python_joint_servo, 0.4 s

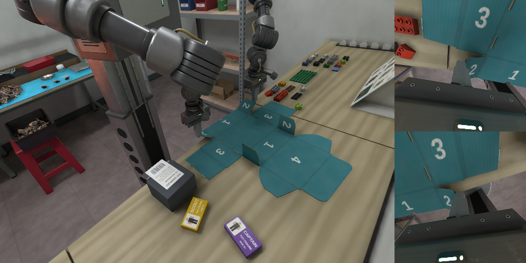R joints 66 -7 -123 106 -69 -30 45, 261 -21 56, -1 -1 -100, -36 -93 2, 0. L joints 72 42 -121 105 -51 -24 -53, 394 319 55, 1 3 -100, -36 -93 -3, 0. Torso joints 885. Base. Camera 633 -569 596, -44 65 -62, 87 48 -12
right.servo_j([1.145, -0.114, -2.139, 1.851, -1.197, -0.529, 0.786])
right.gripper.move(0.000)
left.servo_j([1.258, 0.737, -2.114, 1.826, -0.896, -0.420, -0.924])
left.gripper.move(0.000)
torso.move(0.885)
base.move(0.000, 0.000, 0.000)

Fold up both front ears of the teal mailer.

right.servo_j([1.064, -0.050, -2.195, 1.786, -1.074, -0.621, 0.638])
left.servo_j([1.187, 0.731, -2.135, 1.671, -0.766, -0.348, -1.066])
torso.move(0.886)
